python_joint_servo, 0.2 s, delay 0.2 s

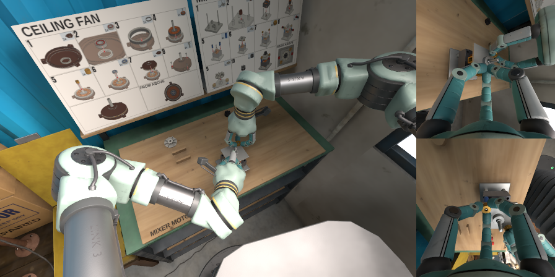R joints 90 15 -105 84 -114 89 60, 529 -43 126, -1 0 -100, -95 30 1, 13, tips 0 -13 146, 17 2 147, -10 9 145. L joints 79 23 -123 133 25 -99 -43, 461 1 138, 77 -40 -50, 44 -23 87, 0, tips 0 10 146, 7 -1 146, -6 -1 145. Torso joints 388. Base. Camera 185 145 683, 56 -13 -82, -24 -97 -1
right.servo_j([1.577, 0.260, -1.840, 1.464, -1.990, 1.554, 1.044])
right.gripper.move(0.013)
right.move_thumb(0.000, -0.013, 0.146)
right.move_index(0.017, 0.002, 0.147)
right.move_middle(-0.010, 0.009, 0.145)
left.servo_j([1.379, 0.394, -2.141, 2.318, 0.436, -1.727, -0.749])
left.gripper.move(0.000)
left.move_thumb(0.000, 0.010, 0.146)
left.move_index(0.007, -0.001, 0.146)
left.move_middle(-0.006, -0.001, 0.145)
torso.move(0.388)
base.move(0.000, 0.000, 0.000)

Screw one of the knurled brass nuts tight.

right.servo_j([1.559, 0.267, -1.811, 1.466, -2.015, 1.580, 1.294])
right.gripper.move(0.000)
right.move_thumb(0.000, 0.004, 0.138)
right.move_index(-0.012, 0.001, 0.132)
right.move_middle(0.005, -0.007, 0.133)
left.servo_j([1.377, 0.394, -2.145, 2.312, 0.438, -1.722, -0.750])
left.move_thumb(0.000, 0.007, 0.144)
left.move_index(0.004, -0.003, 0.144)
left.move_middle(-0.003, -0.006, 0.145)
